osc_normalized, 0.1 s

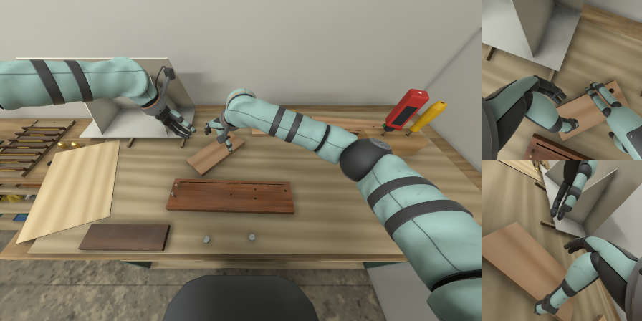R 576 77 64, 1 2 -100, 69 72 2, 81, tips 13 -18 99, 18 97 100, 3 98 101. L 565 162 118, -15 -75 -64, -42 -54 73, 41, tips 13 -13 104, 18 -67 105, 3 -67 105. Base. Head 0 42. Camera 166 1 479, 62 0 -79, 0 -100 0

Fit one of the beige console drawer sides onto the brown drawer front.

[-0.001, -0.004, -0.066, -0.001, -0.006, 0.000, -1.00, 0.000, 0.000, 0.000, 0.000, 0.000, 0.000, 0.000, 0.000, 0.000, 0.000, 0.000, 0.000, 0.000, 0.000, 0.000, -0.03, 0.000, 0.000, 0.000, 0.000, 0.000, 0.000, 0.000, 0.000, 0.000, 0.000, 0.000, 0.000, 0.000, 0.000]
